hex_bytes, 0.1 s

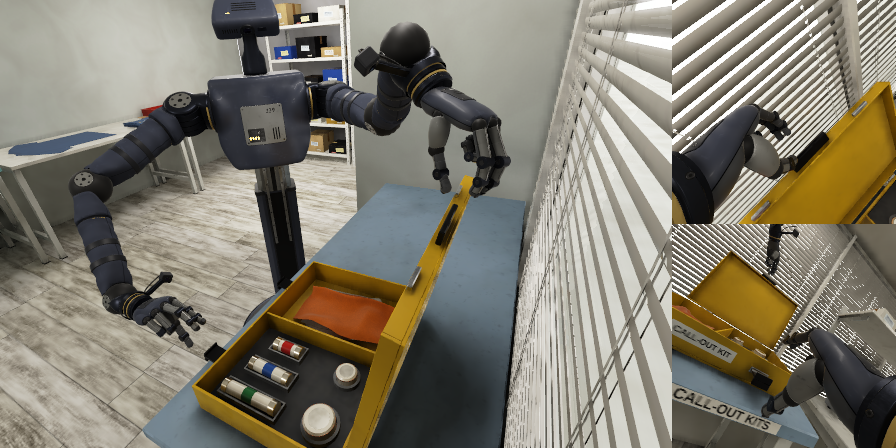R -346 535 521, 72 59 -37, 50 -81 -31, 96, tips 15 -12 123, 24 105 124, 6 106 125, -10 40 66, -21 40 59. L 161 186 429, 2 97 -25, -65 20 73, 32, tips 15 -23 124, 24 -70 125, 6 -70 125, -10 -40 66, -21 -39 59. Base. Camera 622, -3 48 88, 100 7 0

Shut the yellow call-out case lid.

8008008008008008000008008008008008008008008008008008008008008008007F6840891800800800A9E800800800800800800800800800800800800800800800800800800
